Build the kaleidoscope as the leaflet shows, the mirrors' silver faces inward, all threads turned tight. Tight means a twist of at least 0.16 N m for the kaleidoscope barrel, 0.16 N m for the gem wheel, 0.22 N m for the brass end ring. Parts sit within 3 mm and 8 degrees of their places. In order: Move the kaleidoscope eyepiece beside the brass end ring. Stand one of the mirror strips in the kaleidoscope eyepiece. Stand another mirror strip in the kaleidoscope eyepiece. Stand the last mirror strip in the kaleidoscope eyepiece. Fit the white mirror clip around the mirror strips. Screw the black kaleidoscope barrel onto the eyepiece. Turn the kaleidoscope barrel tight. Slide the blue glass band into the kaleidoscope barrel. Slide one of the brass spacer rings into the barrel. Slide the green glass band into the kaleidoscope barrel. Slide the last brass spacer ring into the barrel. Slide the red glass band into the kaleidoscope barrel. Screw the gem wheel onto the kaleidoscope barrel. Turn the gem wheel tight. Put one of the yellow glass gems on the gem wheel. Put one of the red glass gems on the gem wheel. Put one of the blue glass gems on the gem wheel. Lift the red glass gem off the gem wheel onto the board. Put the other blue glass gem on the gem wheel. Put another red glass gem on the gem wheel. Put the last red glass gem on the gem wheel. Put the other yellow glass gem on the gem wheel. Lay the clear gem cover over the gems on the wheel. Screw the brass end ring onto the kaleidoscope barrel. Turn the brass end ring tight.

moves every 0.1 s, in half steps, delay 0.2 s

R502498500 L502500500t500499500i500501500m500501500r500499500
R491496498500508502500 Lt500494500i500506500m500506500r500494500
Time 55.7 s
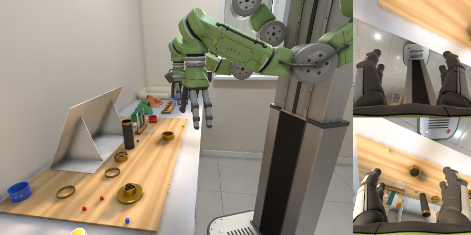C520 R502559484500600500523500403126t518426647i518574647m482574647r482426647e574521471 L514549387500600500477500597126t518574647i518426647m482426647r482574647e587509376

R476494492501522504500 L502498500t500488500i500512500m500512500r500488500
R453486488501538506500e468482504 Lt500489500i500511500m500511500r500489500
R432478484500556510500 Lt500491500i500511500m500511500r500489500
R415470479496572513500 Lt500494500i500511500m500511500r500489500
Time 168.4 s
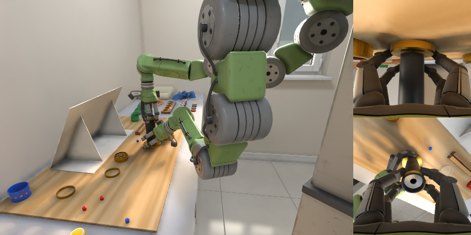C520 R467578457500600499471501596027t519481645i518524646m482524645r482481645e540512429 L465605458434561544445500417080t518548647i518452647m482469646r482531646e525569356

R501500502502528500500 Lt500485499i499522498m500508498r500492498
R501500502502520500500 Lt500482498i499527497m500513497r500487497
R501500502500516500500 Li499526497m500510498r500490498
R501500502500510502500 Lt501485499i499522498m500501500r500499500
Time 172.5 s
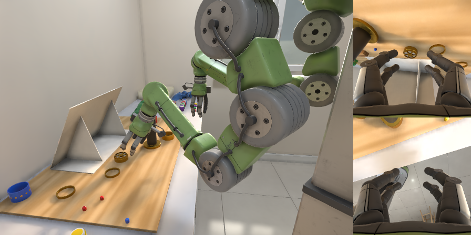C520 R528576475499600500541501591052t518466646i518534647m482534647r482466647e583534425 L452587411458587527471516406061t518538647i518462646m482462646r482538646e527564344

L420494448501480486500
L419494452501480488500
L419494454501480488500
L419496454500480490500
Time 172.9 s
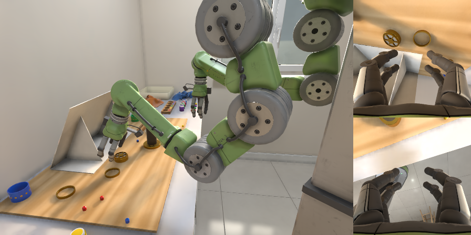C520 R528576475500600500541500591052t518466646i518534647m482534647r482466647e583534425 L434586400464590523487520403061t518539647i518462646m482462646r482538646e517561350

L416496455500480490500
L416498455498480489500
L416498457498478491500
L417500459498478491500
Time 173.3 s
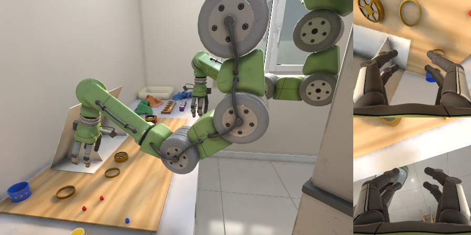C520 R528576475500600500541500591052t518466646i518534647m482534647r482466647e583534425 L415586390469593519504521402061t518539647i518462646m482462646r482538646e501557353

L417498461496478493500
L417500461494478492500
L417502461493476494500
L414502463491476496500
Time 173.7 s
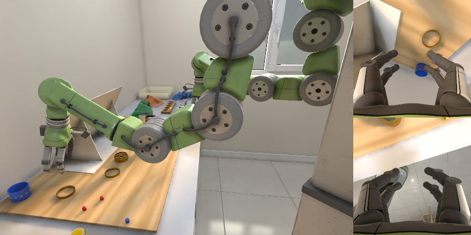C520 R528576475500600500541500591052t518466646i518534647m482534647r482466647e583534425 L396586381474596511521517404061t518539647i518462646m482462646r482538646e484549355

L416504465488474497500
L423504471484474500500
L433504478479476503500
L456506487483484504500
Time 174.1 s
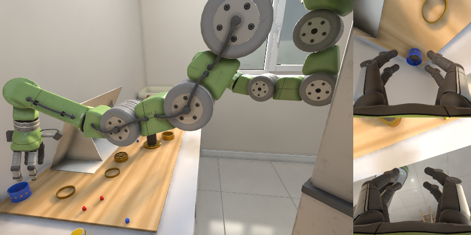C520 R528576475500600500541500591052t518466646i518534647m482534647r482466647e583534424 L378588373477597498540507409061t518539647i518462646m482462646r482538646e467538357

L483514496489492503500
L498514501
hold
L504500501
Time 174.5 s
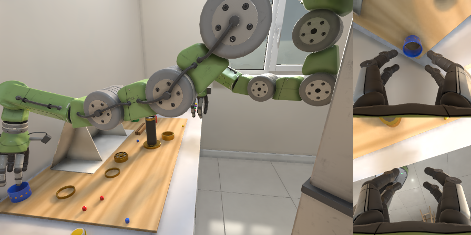C520 R528576475500600500541500591052t518466646i518534647m482534647r482466647e583534424 L371591371477596487547500412061t518539647i518462646m482462646r482538646e461532360

hold
hold
hold
hold
L504496499
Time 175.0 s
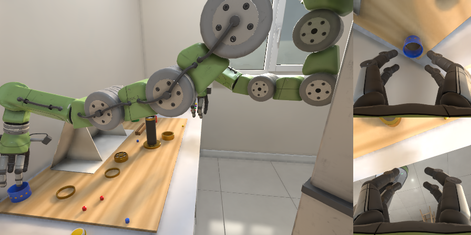C520 R528576475500600500541500591052t518466646i518534647m482534647r482466647e583534424 L371591371476596487547500412061t518539647i518462646m482462646r482538646e461532360

hold
L504500499
L503514497
L503526497500498502500
L503530497
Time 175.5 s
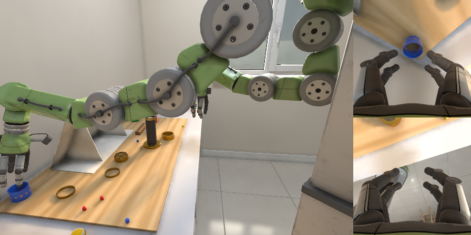C520 R528576475500600500541500591052t518466646i518534647m482534647r482466647e583534424 L371592371476596487547500412061t518539647i518462646m482462646r482538646e461533360

L505530497
L502526499
L504524499t500496500i500503500m500503500r500497500
L504518501t500495500i500505500m500505500r500495500
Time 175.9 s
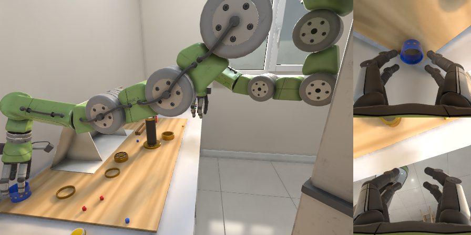C520 R528576475500600500541500591052t518466646i518534647m482534647r482466647e583534424 L371599370476596487548500412061t518539647i518462646m482462646r482538646e461534359

L504516499t500495500r500495500
L502506500t500495500i500505500m500505500r500495500
L504502499t500495500i500505500m500505500r500495500
Lt500494500i500505500m500505500r500495500
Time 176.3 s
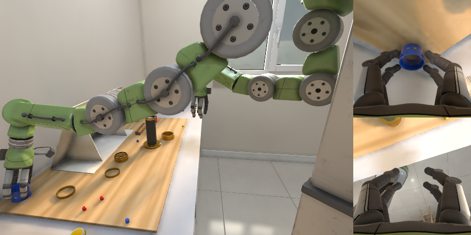C520 R528576475500600500541500591052t518466646i518534647m482534647r482466647e583534424 L371603371476596487548500412050t518533647i518467647m482467646r482533646e461535360

Lt500494500i500505500m500505500r500495500
Lt500499500i500501500m500500501r500495500
Lt500496499i500504499m500504499r500496499
Lt500491497i500512497m500513497r500489497
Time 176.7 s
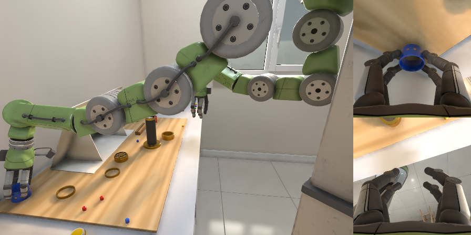C520 R528576475500600500541500591052t518466646i518534647m482534647r482466647e583534424 L371603371476596487548500412043t518528647i518470647m482470647r482529647e461535359

L502494500t500486496i500520495m500521494r500482495
L502486500t500485495i500522493m500522493r500481494
L504480499i500520494
L504476499m500520494
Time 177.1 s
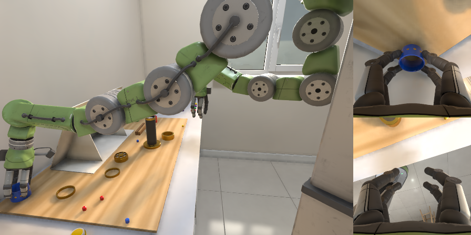C520 R528576475500600500541500591052t518466646i518534647m482534647r482466647e583534424 L371602371476596487548500412039t519527646i518472646m482472646r482527646e461535360

L502478499
L502484499
hold
hold
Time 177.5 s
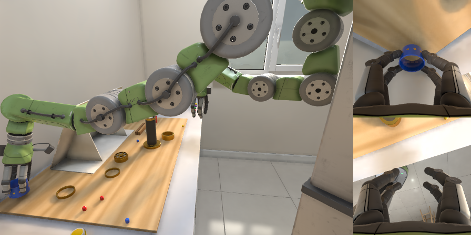C520 R528576475500600500541500591052t518466646i518534647m482534647r482466647e583534424 L371599370476596487548500412039t519527646i518472646m482472646r482527646e462534359

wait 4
L504496501
L506496501
hold
L504496499
hold
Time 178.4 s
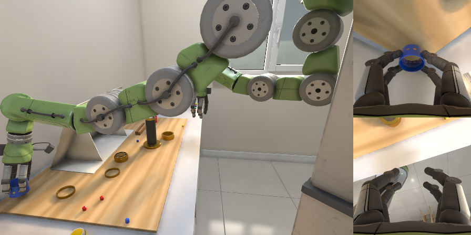C520 R528576475500600500541500591052t518466646i518534647m482534647r482466647e583534424 L371599371475596487548500412039t519527646i518472646m482472646r482527646e462535359

hold
R512496501500502500500 L509490498
R524492504500506500500 L519476498500502500500
R543492510500510500500 L537458499
R560490515500514500500 L557444502500504500500
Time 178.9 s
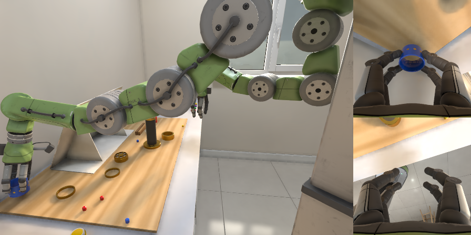C520 R529576475500600500542500591052t518466646i518534647m482534647r482466647e584534424 L372597370476596487548500412039t519527646i518472646m482472646r482527646e464536359

R569494515500516500500 L579438513500506500500
R567498514500516500500e523526499 L596432527498506500500
R551506512500514500500 L604434539499506498500
R533510510500508500500 L603442550500508498500
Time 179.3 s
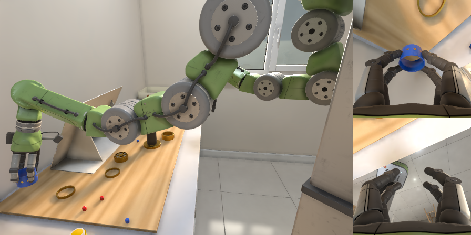C520 R541574478500600500552500586052t518466646i518534647m482534647r482466647e591536422 L386585372474596488544501410039t519527646i518472646m482472646r482527646e476544359

R517508504500504498500 L603448560499510498500
L602452564499510496500
R502500499500500500500 L601456568499508498500
L601460574500508498500
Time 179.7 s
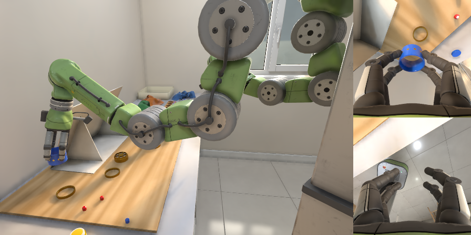C520 R548576480500600500557500582052t518466646i518534647m482534647r482466647e592538422 L408573384473596490538500408039t519527646i518472646m482472646r482527646e490546361

L600464580500510498500
L598466581499510498500
L595470585499510498500
L592472588500510498500
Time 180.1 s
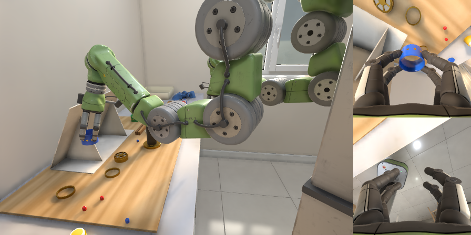C520 R548576480500600500556500583052t518466646i518534647m482534647r482466647e592538422 L429565400473596491531500405039t519527646i518472646m482472646r482527646e501542365

L589474591500510498500
L586476595500510498500
L581480598500510498500
L576484603500510498500
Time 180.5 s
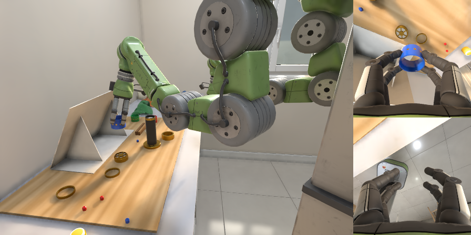C520 R548576480500600500556500583052t518466646i518534647m482534647r482466647e592538422 L449559420473596493524500403039t519527646i518472646m482472646r482527646e508535371

L565488604500510500500
L553490603502508500500
L535494593502506499500
L517500576502506499500
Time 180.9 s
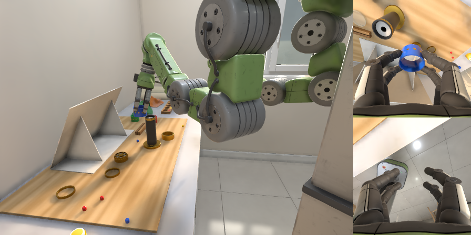C520 R548576480500600500556500583052t518466646i518534647m482534647r482466647e592538422 L464556442472596494517499402039t519527646i518472646m482472646r482527646e510530385

L505508548
L499516520
L498514501
hold
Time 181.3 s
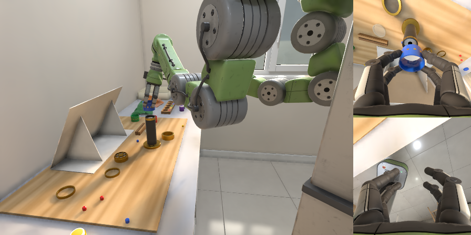C520 R548576480500600500556500583052t518466646i518534647m482534647r482466647e592538422 L468557457473596495515499401039t519527646i518472646m482472646r482527646e510530394

hold
hold
hold
hold
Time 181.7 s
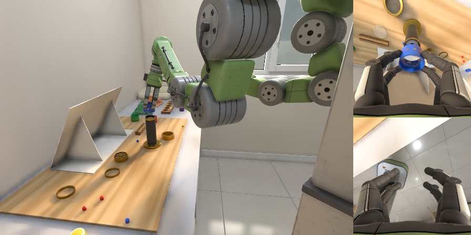C520 R548576480500600500556500583052t518466646i518534647m482534647r482466647e592538422 L468559457473596496514500401039t519527646i518472646m482472646r482527646e509531394

L500498498
Lt499486496i501520494m501520494r501482495
Li501520494m501520494r501482495
Li501520494m501520494r501482495
Li501520494m501520494r501482495
Li501520494m501520494r501482495
Li501520494m501520494r501482495e508460483
Li501520494m501520494r501482495e508460483
Li501520494m501520494r501482495e508460483
Li501520494m501520494r501482495e508460483
Li501520494m501520494r501482495e508460483
R497500497 L499500496i501520494m501520494r501482495
Li501520494m501520494r501482495
Li501520494m501520494r501482495
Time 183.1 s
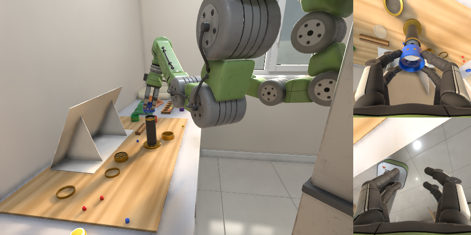C520 R548576480500600500556500583052t518466646i518534647m482534647r482466647e592538422 L468559457473596496514500401039t519527646i518472646m482472646r482527646e509531394

Li501520494m501520494r501482495
Li501520494m501520494r501482495
L500502498i501520494m501520494r501482495
L505514497i501520494m501520494r501482495e503504495
L507524498i501520494m501520494r501482495
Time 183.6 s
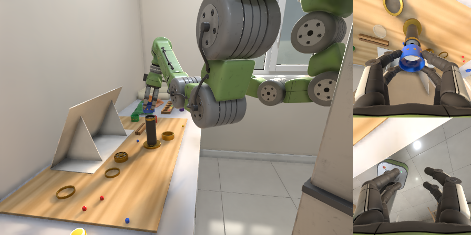C520 R547576480500600500556500583052t518466646i518534647m482534647r482466647e592538422 L467559457473596496514500401039t519527646i518472646m482472646r482527646e509532394

L505526497i501520494m501520494r501482495
L503522497i501520494m501520494r501482495e503510495
L502520499i501520494m501520494r501482495
L502524499i501520494m501520494r501482495
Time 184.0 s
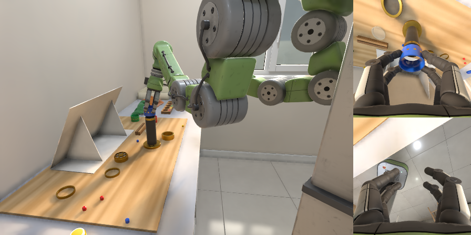C520 R547576480500600500556500583052t518466646i518534647m482534647r482466647e592538422 L468564457473596496514500401039t519527646i518472646m482472646r482527646e510534392

L501538496i501520494m501520494r501482495
L501548496i501520494m501520494r501482495
R501498496 L500554498i501520494m501520494r501482495
L500558498i501520494m501520494r501482495
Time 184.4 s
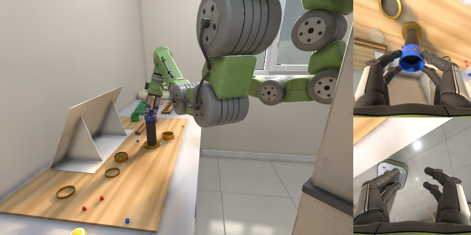C520 R547576480500600500556500583052t518466646i518534647m482534647r482466647e592538422 L468571457473596496514500401039t519527646i518472646m482472646r482527646e511539391

L500558498i501520494m501520494r501482495
L501558496i501520494m501520494r501482495
L500552498i501520494m501520494r501482495
L500544498i501520494m501520494r501482495
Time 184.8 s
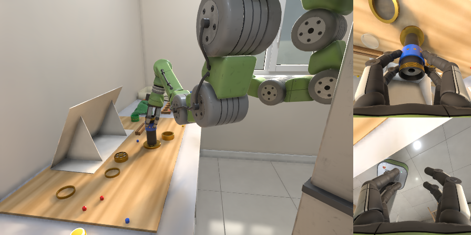C520 R547576480500600500556500583052t518466646i518534647m482534647r482466647e592538421 L468584457473596496514500401039t518527646i518472646m482472646r482527646e511546389

L500530498i501520494m501520494r501482495
L500518498i501520494m501520494r501482495
L500508498i501520494m501520494r501482495
Li501520494m501520494r501482495
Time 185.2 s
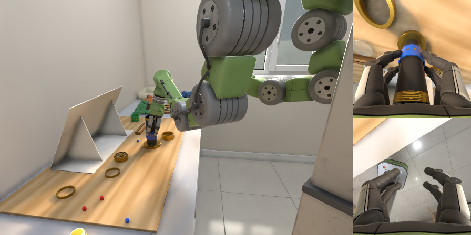C520 R547576480500600500556500583052t518466646i518534647m482534647r482466647e592538421 L468593457473596496514500401039t518527646i518472646m482472646r482527646e512549388

Li501520494m501520494r501482495
Li501520494m501520494r501482495
Li501520494m501520494r501482495
Li501520494m501520494r502482495
Li502520494m501520494r502482495
Li502520494m502520494r502482495
Lt499487496i501519494m501519494r502483495
Lt499496501i501509499m501510499r501492500
Lt500516505i501489505m501492504r501512505
Lt500534504i500468504m500470504r500532504
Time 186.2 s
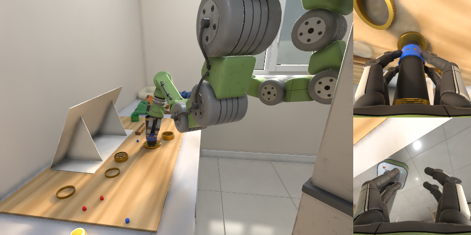C520 R547576480500600500556500583052t518466646i518534647m482534647r482466647e592538421 L468594457473596496514500401039t518527646i518472646m482472646r482527646e512549388

Lt500541498i500460500m500456499r500540499
Lt500529495m500465496
Lt500514496i500482496m500481496r500518496
hold
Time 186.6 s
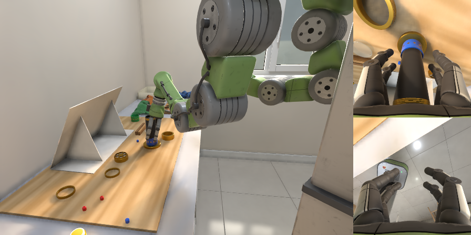C520 R547576480500600500556500583052t518466646i518534647m482534647r482466647e592538421 L468594457473596496514500401110t518565649i518439650m482438650r482561650e512549388

hold
Lt500501499i500498499
L501494496
L501476496
